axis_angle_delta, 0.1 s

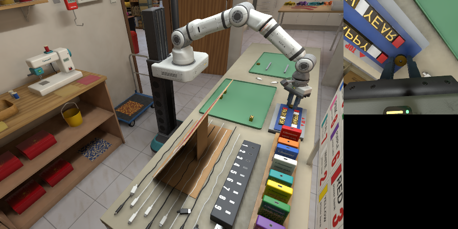R 753 -102 40, 1 -1 -100, -77 64 -1, 27. Base. Camera 706 -1102 642, -47 65 -59, 84 53 -9

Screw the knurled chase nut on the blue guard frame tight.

position: -0.1 0.1 0.1; rotation: 0.68 0.74 0.00 0.7; gripper: 3.7
base: 0.0 0.0 0.0
